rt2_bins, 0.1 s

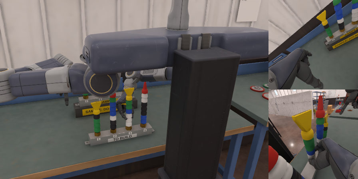R 398 18 959, -63 -13 -76, -21 98 0, 9, tips 15 31 123, 15 64 125, 7 45 63, -10 43 56, -22 42 51. L 511 310 1051, 0 0 -100, -99 -15 0, 71, tips 15 12 123, 15 -105 124, 6 -44 75, -10 -41 65, -21 -39 59. Base. Camera -575 363 1555, 86 -33 -40, -35 -94 2

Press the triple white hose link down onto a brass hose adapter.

0 128 128 127 128 128 128 255 127 123 132 127 133 132 128 128 128 128 128 128 128 128 128 126 127 129 125 127 127 70 128 123 129 128 130 129 128 128 128 128 128 128 128 128 128 128 128 128
